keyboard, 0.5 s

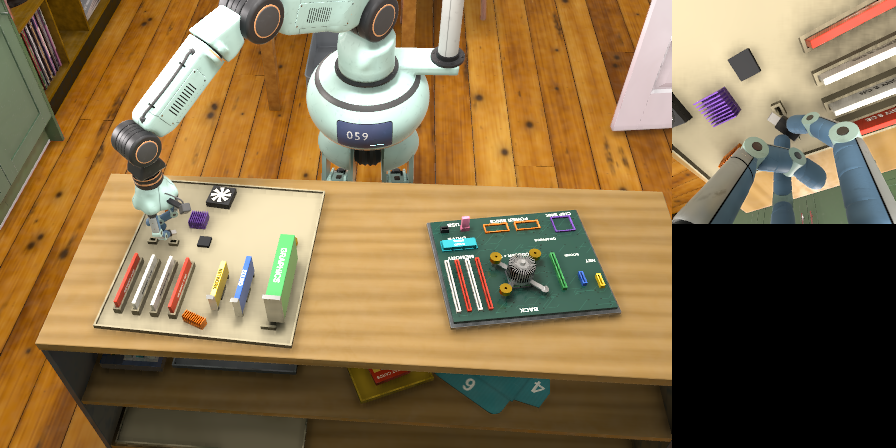R -422 1111 1013, 1 100 1, -90 1 -44, 21, tips 0 29 102, 12 5 144, -13 5 144. Base. Camera 1176, -3 74 67, 100 4 0

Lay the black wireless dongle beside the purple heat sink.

> d18 f1 w5 e21 x15
